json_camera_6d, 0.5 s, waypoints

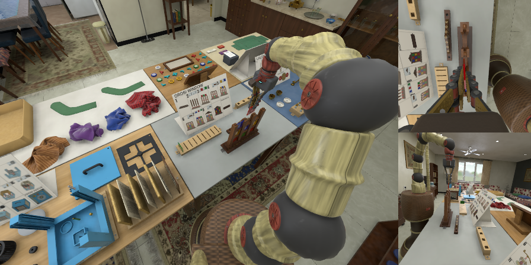R 282 -141 775, -2 58 81, 57 68 -47, 3. Base. Camera 878, 0 -58 -81
{"arm": {"position": [0.282, -0.141, 0.775], "rotation": [0.825, -0.451, 0.341, 0.565, 0.675, -0.474], "gripper": 0.003}, "base": [0.000, 0.000, 0.000]}

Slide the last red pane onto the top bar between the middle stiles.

{"arm": {"position": [0.285, -0.120, 0.802], "rotation": [0.836, -0.444, 0.323, 0.549, 0.681, -0.484], "gripper": 0.000}, "base": [0.000, 0.000, 0.000]}
